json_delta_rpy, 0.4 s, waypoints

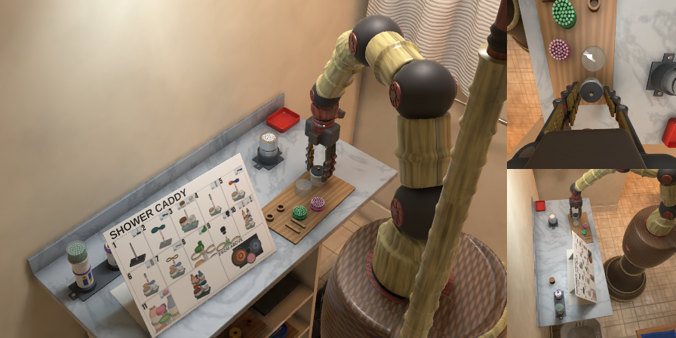R 423 -450 62, -1 0 -100, 98 -21 -1, 50. Base. Camera -72 898 1370, 35 -65 -68, -88 -48 1

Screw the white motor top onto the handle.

{"arm": {"position": {"x": 5.3, "y": 4.6, "z": 30.2}, "rotation": {"roll": 0.1, "pitch": 0.1, "yaw": 1.2}, "grip": 0.34}}
